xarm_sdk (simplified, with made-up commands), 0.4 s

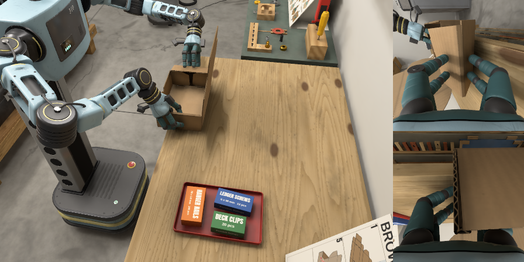R 501 -109 875, 52 7 -85, -5 100 4, 3, tips 18 -11 129, 19 9 128, -19 8 129, -19 -11 130. L 491 170 917, 7 -87 -49, 8 49 -87, 34, tips 19 25 131, 19 -25 131, -19 -25 131, -19 25 131. Base. Camera 735 -869 1675, -15 67 -73, 98 19 -2
right.set_servo_cartesian([501.1, -108.8, 874.7, 177.0, 31.2, -178.6])
right.set_gripper_position(23)
right.move_thumb(18.3, -10.8, 128.9)
right.move_index(18.6, 8.5, 127.5)
right.move_middle(-18.6, 8.4, 128.8)
right.move_ring(-18.6, -10.8, 129.6)
left.set_servo_cartesian([491.5, 170.4, 917.4, -119.3, 5.9, -178.6])
left.set_gripper_position(260)
left.move_thumb(18.6, 25.3, 131.1)
left.move_index(18.6, -25.1, 131.2)
left.move_middle(-18.6, -25.2, 130.7)
left.move_ring(-18.6, 25.3, 131.1)
base.move(0.0, 0.0, 0.0)

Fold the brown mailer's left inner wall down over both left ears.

right.set_servo_cartesian([501.0, -108.9, 873.2, 176.8, 31.1, -178.8])
right.set_gripper_position(0)
right.move_thumb(18.3, 7.9, 120.0)
right.move_index(18.6, -14.5, 112.5)
right.move_middle(-18.6, -19.5, 109.8)
right.move_ring(-18.6, 16.1, 114.7)
left.set_servo_cartesian([491.0, 139.3, 930.9, -124.7, 5.9, -178.4])
left.set_gripper_position(258)
left.move_thumb(18.6, 25.9, 131.0)
left.move_index(18.6, -25.2, 131.1)
left.move_ring(-18.6, 25.0, 131.0)
